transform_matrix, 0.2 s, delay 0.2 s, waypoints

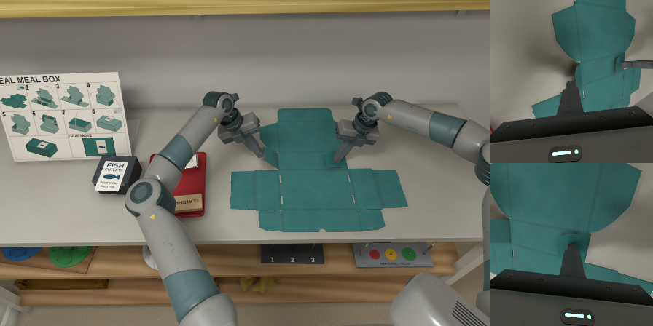R 735 -86 20, 1 27 -96, 1 -96 -27, 0. L 732 184 57, 0 -48 -88, 0 -88 48, 0. Base. Camera -7 218 972, 61 1 -80, 0 -100 -1
right matrix: 1.000 0.006 0.008 0.735 0.003 -0.964 0.266 -0.086 0.009 -0.265 -0.964 0.020; gripper: 0.000
left matrix: 1.000 0.004 0.004 0.732 0.005 -0.878 -0.479 0.184 0.001 0.479 -0.878 0.057; gripper: 0.000
base: 0.000 0.000 0.000

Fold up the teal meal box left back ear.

right matrix: 1.000 0.007 -0.001 0.734 0.007 -0.962 0.272 -0.084 0.001 -0.272 -0.962 0.004
left matrix: 1.000 0.003 0.002 0.733 0.003 -0.923 -0.385 0.114 0.001 0.385 -0.923 0.058
